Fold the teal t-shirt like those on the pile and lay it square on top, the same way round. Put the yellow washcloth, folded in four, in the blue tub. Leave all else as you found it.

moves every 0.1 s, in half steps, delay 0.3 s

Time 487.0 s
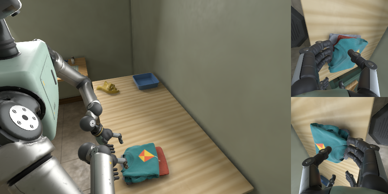C535 R468689366545587520418549472041t500470645i523529646m500529647r477528646e469630274 L457689405547587514581451531042t500531645i523471646m500471646r477471647e393635474

R522476491500508508500t500503500i500497500m500497500r500497500 L513474505494492508500t500497500i500503500m500503500r500503500
R526476495501508510500i500499500m500499500r500499500 L515478510493490507500t500497499i500502500m500501500r500502500
R530476497501510510500t500500501 L518480513493490507500t500499500i500501500r500501500
R533478500500510508500t500502500i500497500m500497500r500498500 L525478515493490507500t500497500i500502500m500503500r500503500
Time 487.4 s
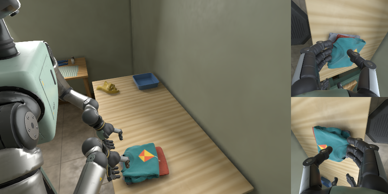C535 R471684364538591517413542474037t500472645i523527647m500527646r477527646e440639267 L458683407541591511583458536039t500529645i523472646m500472646r477472646e371644458

R538478503500510508500t500504500i500496500m500495500r500496500 L529480517494490508500t500496500i500505500m500505500r500505500
R544482503501510510500t500505500i500496500 L535482517494490508500t500496500
R548484505501510510500t500505500i500496500m500495500r500496500 L540484517494492508500t500496500i500505500m500504500r500505500
R548484508501510510500t500505500i500496500m500495500r500496500 L543486520493492507500t500496500i500505500m500504500r500505500
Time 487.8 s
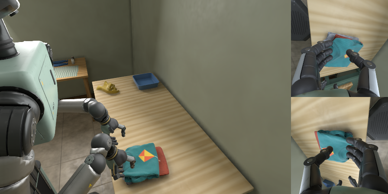C535 R478680363532594515408534480032t500474645i523524646m500524646r477525646e414648281 L463679410534594509583466545032t500526645i523475646m500476646r477476646e365650435

R552484509501510510500t500504500i500496500r500496500 L546486523493490507500t500496500i500504500m500504500
R552490509501508510500t500505500i500496500m500496500r500496500 L546488523494490508500t500496500i500505500m500504500r500504500
R551492508500508508500t500503500i500496500r500496500 L547492522494492508500t500496500m500504500r500503500
R544494506498508507500t500503500i500496500m500497500r500496500 L540494517495494507500i500501500m500501500
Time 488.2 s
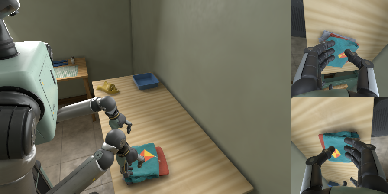C535 R489677363524596513404526487021t500480645i523520646m500518646r477520646e409652302 L472677415528596505582474552023t500521645i523481646m500480646r477482646e374653418

R532494503500506506500t500504499i500499500r500499500 L529496514496494504500t500500501r500501500
R521496502501504504500t500501500m500499500 L518496511497496503500t500498500i500501500m500502500r500501500
Rt500501500i500499500r500500501 Lt500496498i500503499r500502499
Rt500506498i500497499m500497499r500497499 L500498500t500499500i500501500m500500501r500501500
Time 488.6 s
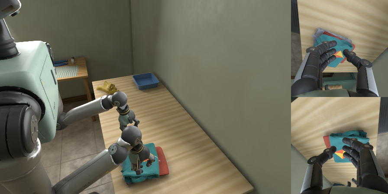C535 R499676365519597512402520492014t500483645i523516646m500515646r477516646e416653314 L481676419522598503580481557017t500518645i523484646m500483646r477484646e386653412

R497498500499500499500t500499500i500498500m500500501r500498500 Lt500499500m500501500
Rt500499500m500501500 Lt500494498i500502499m500503498r500503499
Rt500497501m500501500 Lt500500501i500500501m500501500r500500501
Lt500497499i500502500m500503500r500502500
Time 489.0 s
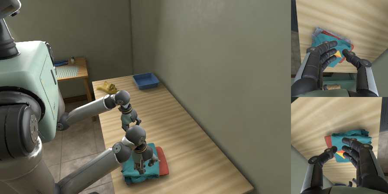C535 R500676365518598512402519493009t500486644i523514646m500513646r477515646e417653316 L482676420521598502580481557015t500517644i523485646m500484647r477485646e388653412

L499498499500498500500t500502501i500499501m500499501r500499501
R507498505501506501500 L510498499500494500500
R521498511503514503500 L527498500497486500500m500499500r500499500
R539502521503522503500 L548502499494478500500
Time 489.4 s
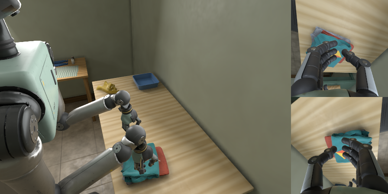C535 R500676365518598512402519493013t500484645i523514646m500514646r477515646e417653315 L483676420521598502579481558010t500514644i523486646m500486646r477487646e388653412

R553502528504530504500 L567502498494470500500
R556504528504534504500 L569504498494466500500
R554504526506534503500 L568504500494464500500
R549504523506534503500 L561506498494466500500
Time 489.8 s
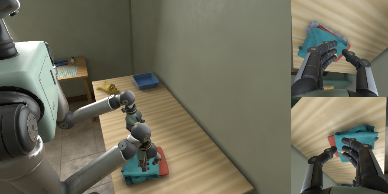C535 R508676369517598511402517509013t500484645i523514646m500514646r477515646e426653319 L492676419521598503570483570012t500516644i523485647m500486646r477486647e397652415

R546506523506534503500 L558506498494466500500
R544508522504534504500 L555508501493466501500
R543510520504534504500 L554510502493466498500
R542512519506534503500 L551512502493466498500
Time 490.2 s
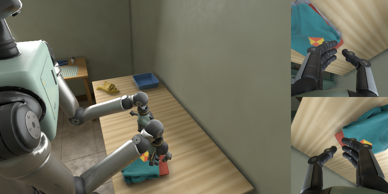C535 R519678374517598510407513534013t500484645i523514646m500514646r477515646e438651322 L507678419519598504549487586012t500516644i523485647m500486646r477486647e410649420

R539514518506534503500 L547512503494466500500
R535514517507534505500 L542512502494466500500
R532514514507534505500 L538516503494466500500
R531518513506534503500 L537520504493466498500
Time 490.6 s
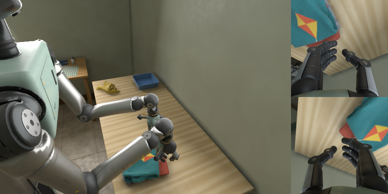C535 R529681379516598509419508558013t500484645i523514646m500514646r477515646e447649325 L519681420518598503525492597012t500516644i523485647m500486646r477486647e420644422

R532526514504534502500 L537526507493466498500
R531536513506534503500 L535536508494466497500
R531544510506534503500 L534544507496464498500
R524550508506534503500 L527550505496466498500
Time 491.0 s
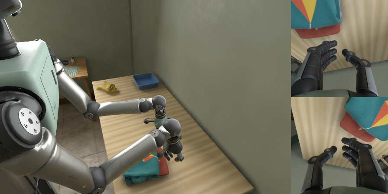C535 R536686382515598509436503577013t500484645i523514646m500514646r477515646e453646328 L527686421517599502499498600012t500516644i523485647m500486646r477486647e428640422

R520556506504534502500 L521554502494466497500
R511558503504526502500 L511558500494474497500
R503558500503518500500 L504560499497482497500
R497558500 L499558499
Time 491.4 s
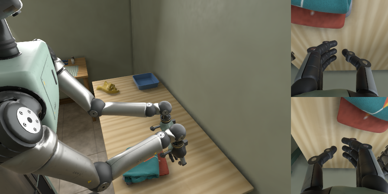C535 R543697384514599509458498591013t500484645i523514646m500514646r477515646e456644332 L534697422517599503473502596012t500516644i523485647m500486646r477486647e434637421

R496556501501502499500e499494517 L499554499500498500500
R497544503 L499544499500500500500
R499534501 L497534500
R497518500 L497518500
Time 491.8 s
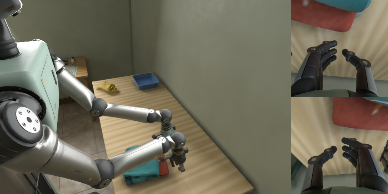C535 R543710384515598509465496594013t500484645i523514646m500514646r477515646e456643335 L535710422517599503465503594012t500516644i523485647m500486646r477486647e436634420

L496504498
L496498498
hold
hold
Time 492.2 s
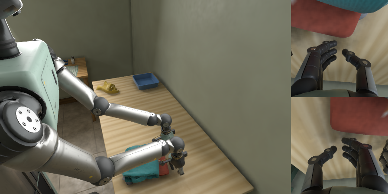C535 R543715384515598510465496594013t500484645i523514646m500514646r477515646e456642336 L535715422517598503465503594012t500516645i523485647m500486646r477486647e438633420

R496500498 L494498500
R492500497 L490498498
R487498495 L486498497
R485498495500502500500 L480498496
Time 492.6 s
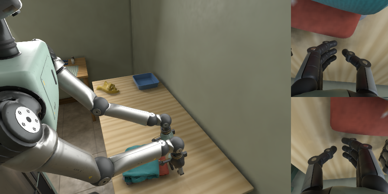C535 R543715384515598510465496594013t500484645i523514646m500514646r477515646e456643336 L535715422517598503465503594012t500516644i523485647m500486646r477486647e437634419

R485498498 L477498499
R484498501 L476498503
R484498506 L477498505
R483500508 L477498508
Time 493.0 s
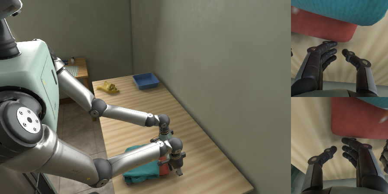C535 R540715383515598509466496594013t500484645i523514646m500514646r477515646e453644335 L532715421517598503465503594012t500516644i523485647m500486646r477486647e433637419

R483498511 L477500508
R483498511 L477500508
R483498511 L479498506i500501499
R483498508i500501500 L479498506
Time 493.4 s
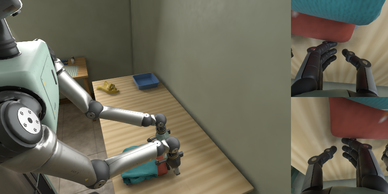C535 R537716385515598509466496594013t500484645i523514646m500514646r477515646e451645334 L527715423517598503465503594012t500516644i523485647m500486646r477486647e428640420

R483498508 L477498505
R484498506 L479498506
R484498506i500501501 L480498505
R487498507 L483498505
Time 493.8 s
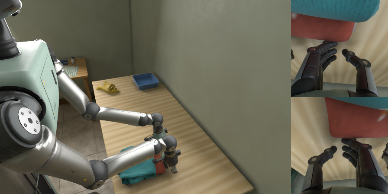C535 R534715387515598509466496594013t500484645i523514646m500514646r477515646e449645334 L523715424517598503465503594012t500516645i523486646m500486646r477486647e423643421

R488500505i500501501 L484500504
R490500504 L489498502i500499501e495504494
L493498501
hold
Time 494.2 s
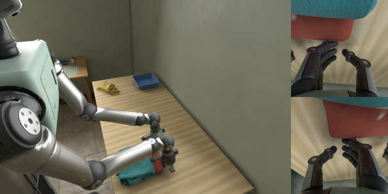C535 R532715389515598509466496594013t500484645i523515647m500514646r477515646e448646334 L520715425517598503465503594012t500516645i523486646m500486646r477486647e420645421

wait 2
R497498500
Ri500500499
R496498501499500499500 L496498501
R491498502 L490498504
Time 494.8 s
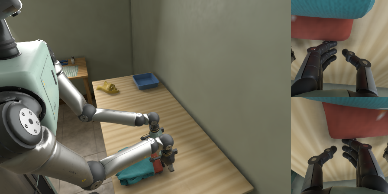C535 R531715389515598509466496594013t500484645i523515647m500514646r477515646e448646334 L519715425517598503465503594012t500516645i523485647m500486646r477486647e419645421

R488498505 L487500504
R488498505 L488500505499500499500
R490498507500498500500i500502501 L488498505
R490498507 L488498505
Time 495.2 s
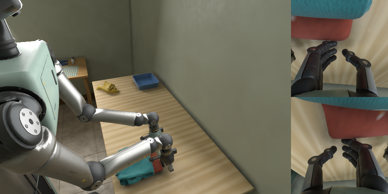C535 R530715389515598509466497594013t500484645i523514646m500514646r477515646e447647333 L518715426517598503465503594012t500516645i523485647m500486646r477486647e418646421

L491500502
hold
hold
hold
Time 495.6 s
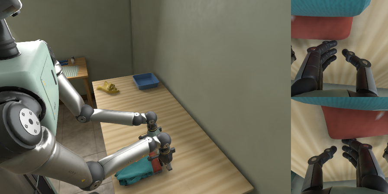C535 R528715391515598509465497594013t500484645i523515647m500514646r477515646e447647334 L516716427518598502465504594012t500516645i523485647m500486646r477486647e415647421

R508490503 L508488503
R518478505 L518476508503500500500
R517454501 L515452508
R510434493i500499500 L504432507
R505422490 L497422506
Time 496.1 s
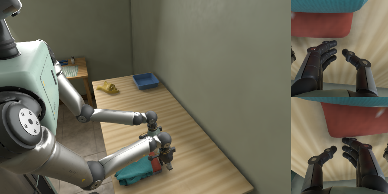C535 R530713391515598509465497594013t500484645i523515647m500514646r477515646e448646334 L518713428518598503465503594012t500516645i523485647m500486646r477486647e417646422

R500422489500498500500t500499500i500500499m500501500r500501500 L494424505500504500500t500502500m500499500r500499500
R498436491499488499500i500501500 L493438504501514501500
R495452494496476496500t500498500i500502500m500502500r500502500 L489452502503524500500i500498500m500498500r500498500
R486460491496470496500 L482458501506530500500
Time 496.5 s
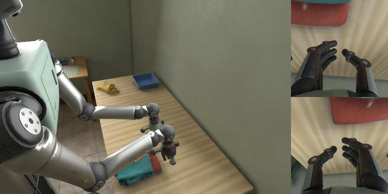C535 R532698390515598509465497594013t500484645i523515647m500514646r477515646e450646331 L518698429518598503467503594013t500516645i523485647m500485646r477485647e417646424

R478460488496468496500t500498500i500502500m500502500r500502500 L475460496507532499500t500502500m500498500r500498500
R469460485496466496500 L466462490507534499500i500499500
R464464482494466497500t500498500i500502500m500502500r500502500 L459466489506534500500t500502500i500498500m500498500r500498500
R461468479494466497500 L458466487506534500500
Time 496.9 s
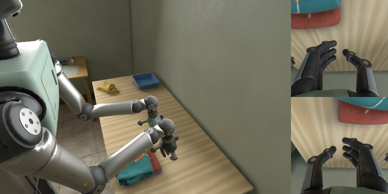C535 R530689388517598510446501584017t500482645i523517647m500516646r477516646e449647328 L515688430519598504487499599016t500518645i523484647m500484646r477484647e414647425

R458470479496466496500t500498500i500502500m500502500r500502500e477510475 L455470484506534500500t500502500i500498500m500498500r500498500
R456474476496466496500e474510472 L453474484506534500500
R453478476495466494500t500498500i500502500m500502500r500502500e470510476 L450478484506532500500t500502500i500498500r500498500
R453482476493466495500e465510480 L450480484506534500500t500502500m500498500
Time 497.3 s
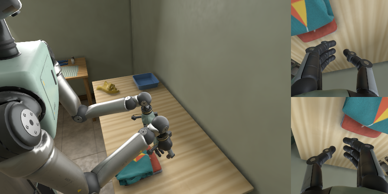C535 R522682384517598511427505568020t500480645i523518647m500518646r477518646e444650322 L506682427520598503513494599020t500520645i523482647m500482647r477482647e407650423

R453484476494468497500t500498500m500502500e464508482 L450484484507534499500e462508491
R457490477496466496500t500498500i500502500m500502500r500502500 L454490485507534499500t500502500i500498500m500498500r500498500e461506493
R458494479495466494500 L452496487508534500500
R457498480495468494500t500496500i500504500m500503500r500504500 L454498488508532500500t500504500i500496500m500496500r500496500
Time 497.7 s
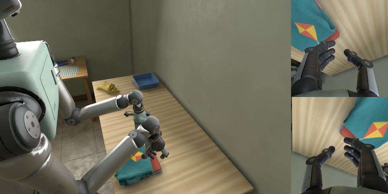C535 R512678379518598512412511547024t500478645i523520647m500520646r477520647e437652317 L496677423522598503537489592024t500522645i523480647m500480647r477480647e398652420

R457500480493468493500t500498500i500501500m500501500r500502500 L455500487509532498500t500502500i500499500m500498500r500498500
R458500481495468491500t500495500i500504500m500504500r500504500 L455500487510532496500t500505500i500496500m500496500r500496500
R458502481495466491500t500498500i500501500m500502500r500501500 L455502487510532496500t500502500i500499500m500499500r500499500
R455504481495468491500t500496500i500505500m500505500r500504500 L454504488510532496500t500504500i500495500m500496500r500496500
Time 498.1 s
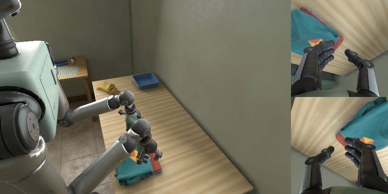C535 R503677374520597512404517523029t500476645i523523647m500523646r477523647e428653311 L486677421523597504558483579029t500524645i523477647m500477647r477477647e388653419

R454506480493468490500t500499500i500502500m500502500r500501500 L452506487510534499500t500501500i500498500m500499500r500499500
R456508478493468490500t500496500i500504500m500504500r500504500 L451508488510534499500t500504500i500495500m500496500r500495500
R456510478493468493500t500499500i500501500m500501500r500501500 L452510487510532496500t500501500i500499500m500499500r500499500
R457512483493470493500t500495500i500504500m500504500r500505500 L457512488510528496500t500505500i500496500m500496500r500496500
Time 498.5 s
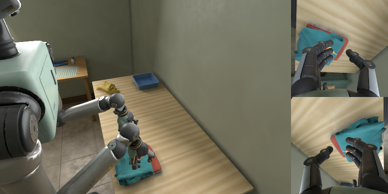C535 R494678370524596513403524498036t500472645i523526647m500526647r477526647e420653302 L476678418527596505576476561035t500527645i523474647m500474647r477474647e377653420

R461512484496474493500t500499500i500501500m500501500r500501500 L461512490509526498500t500502500i500499500m500499500r500499500
R469512487497478494500t500496500i500504500m500504500r500504500 L469512493506522497500t500505500i500496500m500495500r500496500
R478508491499484496500t500495500i500505500m500505500r500505500 L478510493504514499500t500505500i500495500m500494500r500495500
R487506495499492499500t500495500 L487504495503508500500t500505500r500495500
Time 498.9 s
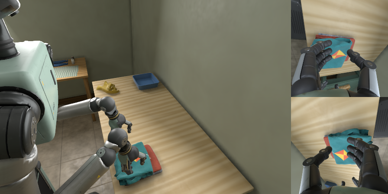C535 R485681366527595515408530476042t500469645i523529647m500529647r477529647e413651292 L467680416530595506586470541041t500531645i523471647m500471647r477471647e366652424

hold
L497500500
hold
hold
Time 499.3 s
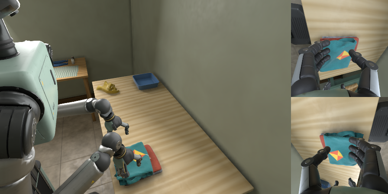C535 R482682365527595516410531469050t500465645i523533647m500533647r477534647e412650288 L464682415531595506589469533051t500535645i523466647m500466647r477466647e362651427

hold
R485500498500500497500t500499500i500501500m500501500r500501500 L489500494500498497500t500501500i500499500r500499500
R469502496500500494500t500498500 L479504484503498494500t500502500i500498500m500499500r500498500
R455506493502500490500t500497500i500502500m500502500r500502500 L468508475505500490500m500498500
R445510496503500489500t500498500 L463512469505500490500
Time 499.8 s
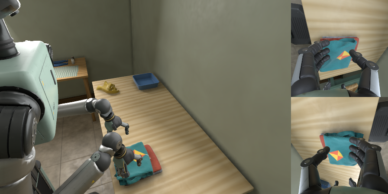C535 R482682365527595516410531469051t500465645i523534647m500534647r477534647e413649286 L464682415531595506589469534052t500536645i523466647m500466647r477466647e361650428

R446516498505500490500t500497500i500503500m500503500r500503500 L463518469503500489500t500503500i500497500m500497500r500497500
R452520498505500490500t500499500i500501500m500501500r500501500 L467522470503500489500t500501500i500499500m500499500r500499500
R459524500503500492500t500497500i500503500m500503500r500503500e647450497 L474526478503500492500t500503500i500497500m500497500r500497500
R465528500502502493500t500499500i500501500m500501500r500501500e621462530 L480528481503500492500t500501500i500499500m500499500r500499500e608456572
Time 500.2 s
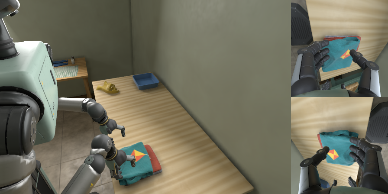C535 R472684364535592517413538469055t500463645i523535647m500535646r477535647e437640266 L457684409537592510586462533055t500537645i523464647m500464647r477464647e367644458

R469530504503502494500t500497500i500504500m500504500r500503500e599474551 L484530482503500492500t500503500i500497500m500497500r500497500e611458550
R477530508505500493500t500499500i500501500m500501500r500501500e588476563 L489532485502500493500t500501500i500499500m500499500r500499500
R484536509502498493500t500497500i500503500m500503500r500503500e575480569 L496536487502500493500t500504500i500497500m500497500r500497500
R488542514503500494500t500499500i500501500m500501500r500501500e565482576 L500540489502500493500t500501500i500499500m500499500r500499500
